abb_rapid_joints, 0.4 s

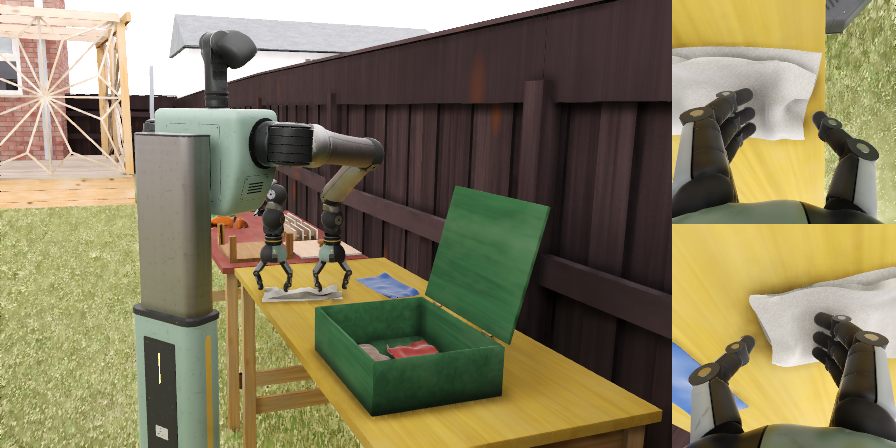R joints 86 9 -123 77 -56 3 33, 544 -61 37, 1 0 -100, -60 80 0, 67, tips 0 -44 145, 23 42 147, 0 41 146, -23 42 146. L joints 85 21 -122 105 -59 -13 119, 423 100 38, 0 1 -100, -60 80 0, 67, tips 0 43 145, 23 -42 147, 0 -41 146, -23 -42 146. Torso joints 849. Base. Camera -1222 -1206 634, 83 53 -18, 54 -84 1
T_ROB_R: MoveAbsJ [86.4,8.9,-123.5,76.8,-55.8,3.2,33.4], vmax, fine, tool0;
T_ROB_R: g_MoveTo 67.4;
T_ROB_R: Set_thumb [0.0,-43.6,144.8];
T_ROB_R: Set_index [23.0,41.8,146.6];
T_ROB_R: Set_middle [0.0,41.5,146.1];
T_ROB_R: Set_ring [-23.0,42.0,146.4];
T_ROB_L: MoveAbsJ [85.2,21.0,-121.9,104.8,-58.6,-12.9,118.7], vmax, fine, tool0;
T_ROB_L: g_MoveTo 67.0;
T_ROB_L: Set_thumb [0.0,43.3,145.0];
T_ROB_L: Set_index [23.0,-42.5,146.9];
T_ROB_L: Set_middle [0.0,-41.4,146.4];
T_ROB_L: Set_ring [-23.0,-41.8,146.5];
Set_torso [849.3];
Set_base [0.0,0.0,0.0];

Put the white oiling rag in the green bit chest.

T_ROB_R: MoveAbsJ [85.0,8.7,-123.5,75.1,-54.6,4.2,31.9], vmax, fine, tool0;
T_ROB_R: g_MoveTo 63.9;
T_ROB_R: Set_thumb [0.0,-41.2,144.8];
T_ROB_R: Set_index [23.0,40.4,146.6];
T_ROB_R: Set_middle [0.0,40.0,146.1];
T_ROB_R: Set_ring [-23.0,40.0,146.4];
T_ROB_L: MoveAbsJ [83.8,21.9,-122.4,104.4,-56.4,-14.6,117.2], vmax, fine, tool0;
T_ROB_L: g_MoveTo 64.3;
T_ROB_L: Set_thumb [0.0,40.9,145.0];
T_ROB_L: Set_index [23.0,-40.4,146.9];
T_ROB_L: Set_middle [0.0,-39.9,146.4];
T_ROB_L: Set_ring [-23.0,-39.8,146.5];
Set_base [0.0,0.1,0.0];
